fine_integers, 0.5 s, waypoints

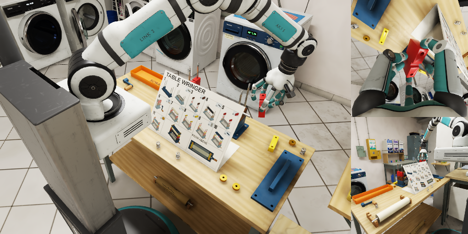R 594 -304 269, -9 19 -98, 21 96 16, 65, tips 0 -20 147, 50 -18 149, 29 39 146, -33 42 149, -20 -7 147. Base. Camera -219 -546 879, 56 50 -67, 66 -75 -1
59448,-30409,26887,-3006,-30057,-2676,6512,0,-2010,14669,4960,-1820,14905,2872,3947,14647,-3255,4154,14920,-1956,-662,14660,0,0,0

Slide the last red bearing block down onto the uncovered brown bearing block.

62204,-24323,32859,-5824,-29623,-3843,5018,0,-2076,14671,3984,-1279,14847,2924,3997,14648,-2475,3449,14818,-1922,-668,14680,-13,14,2
